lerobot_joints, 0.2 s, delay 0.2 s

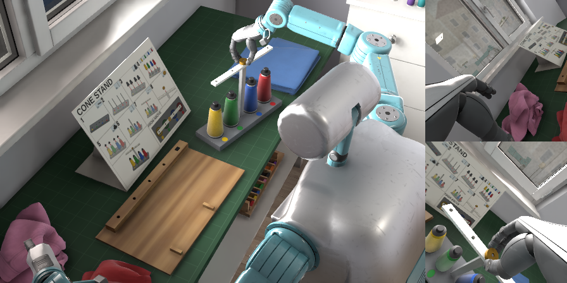R joints 104 65 -82 79 82 -64 12, 619 -444 987, -1 0 -100, 100 6 -1, 20, tips 15 29 124, 24 63 125, 7 65 125. L joints 24 52 28 105 76 -80 -18, 515 459 996, 34 -14 -93, -88 31 -36, 96, tips 15 12 123, 21 -106 124, 4 -106 125. Torso joints 226. Base. Camera -173 812 2034, 43 -59 -69, -81 -59 0
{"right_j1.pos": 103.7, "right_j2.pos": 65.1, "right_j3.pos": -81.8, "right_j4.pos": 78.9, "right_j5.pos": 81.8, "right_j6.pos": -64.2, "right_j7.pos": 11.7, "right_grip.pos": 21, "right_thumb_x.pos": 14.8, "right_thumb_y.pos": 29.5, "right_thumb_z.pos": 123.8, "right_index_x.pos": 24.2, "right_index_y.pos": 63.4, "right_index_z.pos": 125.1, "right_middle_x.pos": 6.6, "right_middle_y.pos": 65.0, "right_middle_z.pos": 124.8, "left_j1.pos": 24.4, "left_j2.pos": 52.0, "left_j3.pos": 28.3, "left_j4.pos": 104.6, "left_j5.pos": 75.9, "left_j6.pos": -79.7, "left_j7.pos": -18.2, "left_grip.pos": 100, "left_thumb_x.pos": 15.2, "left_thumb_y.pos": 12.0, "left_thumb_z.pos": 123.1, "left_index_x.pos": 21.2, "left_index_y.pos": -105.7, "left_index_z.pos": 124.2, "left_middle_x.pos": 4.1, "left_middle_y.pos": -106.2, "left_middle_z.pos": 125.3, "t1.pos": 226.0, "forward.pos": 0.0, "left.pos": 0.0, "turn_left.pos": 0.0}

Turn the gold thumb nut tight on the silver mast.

{"right_j1.pos": 106.9, "right_j2.pos": 57.0, "right_j3.pos": -87.0, "right_j4.pos": 83.6, "right_j5.pos": 57.3, "right_j6.pos": -86.0, "right_j7.pos": 71.1, "right_grip.pos": 5, "right_thumb_x.pos": 16.2, "right_thumb_y.pos": 43.2, "right_thumb_z.pos": 120.1, "right_index_x.pos": 22.8, "right_index_y.pos": 55.6, "right_index_z.pos": 123.1, "right_middle_x.pos": 6.3, "right_middle_y.pos": 57.8, "right_middle_z.pos": 122.2, "left_j1.pos": 24.4, "left_j2.pos": 51.9, "left_j3.pos": 28.3, "left_j4.pos": 104.6, "left_j5.pos": 75.8, "left_j6.pos": -79.6, "left_j7.pos": -18.3, "left_grip.pos": 100, "left_thumb_x.pos": 15.1, "left_thumb_y.pos": 12.0, "left_thumb_z.pos": 123.1, "left_index_x.pos": 21.2, "left_index_y.pos": -105.7, "left_index_z.pos": 124.2, "left_middle_x.pos": 4.1, "left_middle_y.pos": -106.2, "left_middle_z.pos": 125.3, "t1.pos": 226.7, "forward.pos": 0.0, "left.pos": 0.0, "turn_left.pos": 0.0}
